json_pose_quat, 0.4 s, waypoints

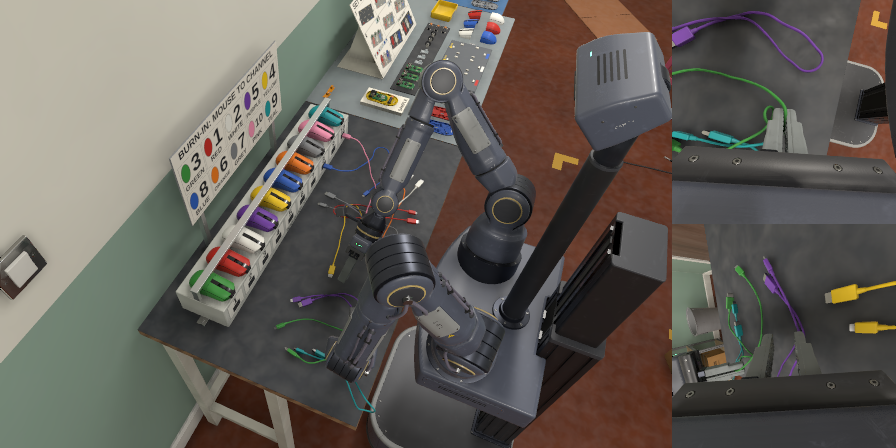R 390 58 67, 18 66 -73, 5 -75 -66, 24. L 295 218 43, 10 -52 -85, -98 -18 0, 3. Base. Camera 154 716 1187, 23 -57 -79, -92 -40 2
{"right": {"position": [0.390, 0.058, 0.067], "rotation": [0.354, -0.930, 0.009, -0.096], "gripper": 0.024}, "left": {"position": [0.295, 0.218, 0.043], "rotation": [0.175, 0.739, -0.615, 0.212], "gripper": 0.003}, "base": [0.000, 0.000, 0.000]}

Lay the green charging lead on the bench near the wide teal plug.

{"right": {"position": [0.390, 0.059, 0.067]}, "left": {"position": [0.280, 0.216, 0.034], "rotation": [0.171, 0.742, -0.616, 0.203], "gripper": 0.022}}
